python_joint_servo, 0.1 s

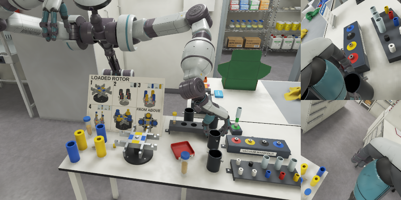R joints 138 28 -67 113 -99 109 -100, 601 23 518, 0 0 -100, 100 0 0, 119, tips 21 -14 152, 30 130 154, 6 130 155. L joints -24 118 23 87 76 -78 125, 668 716 89, -1 1 -100, 21 -98 -1, 45, tips 21 -25 153, 30 -92 155, 5 -90 154. Torso joints 424. Base. Camera 1454 551 698, -86 -14 -50, -15 99 -3
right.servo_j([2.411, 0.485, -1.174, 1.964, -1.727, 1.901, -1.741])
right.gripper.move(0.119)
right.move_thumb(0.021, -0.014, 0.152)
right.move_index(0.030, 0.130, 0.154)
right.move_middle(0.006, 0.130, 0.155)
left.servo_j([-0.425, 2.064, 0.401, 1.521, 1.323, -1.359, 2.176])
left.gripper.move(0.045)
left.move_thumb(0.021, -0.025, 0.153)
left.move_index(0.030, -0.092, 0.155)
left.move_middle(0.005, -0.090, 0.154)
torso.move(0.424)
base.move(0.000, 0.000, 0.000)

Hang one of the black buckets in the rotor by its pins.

left.servo_j([-0.410, 2.062, 0.400, 1.525, 1.325, -1.369, 2.169])
left.gripper.move(0.030)
left.move_thumb(0.023, -0.047, 0.149)
left.move_index(0.029, -0.075, 0.151)
left.move_middle(0.006, -0.084, 0.152)
